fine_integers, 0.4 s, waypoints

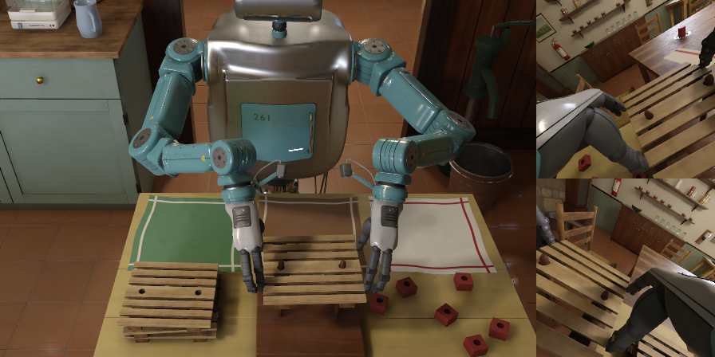R 664 -40 975, 1 24 -97, 100 -6 0, 88, tips 7 -4 124, 17 97 126, 4 101 125. L 662 163 976, 1 -23 -97, -100 -7 1, 93, tips 14 6 124, 21 -101 126, 4 -101 125. Base. Camera 1398 -28 1779, -78 0 -62, 0 100 0
66373,-3970,97499,-21633,-20272,-2538,8838,748,-446,12384,1663,9717,12641,369,10066,12515,66217,16263,97573,21730,-20195,2494,9254,1407,643,12393,2098,-10124,12557,420,-10097,12531,0,0,0

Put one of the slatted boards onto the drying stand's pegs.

66175,-3144,96780,-21435,-20352,-2632,8968,1527,-589,12433,2073,10037,12550,370,10005,12518,66099,15503,96764,21558,-20276,2595,8846,2231,434,12463,2499,-9814,12608,423,-10067,12529,-2,-2,1
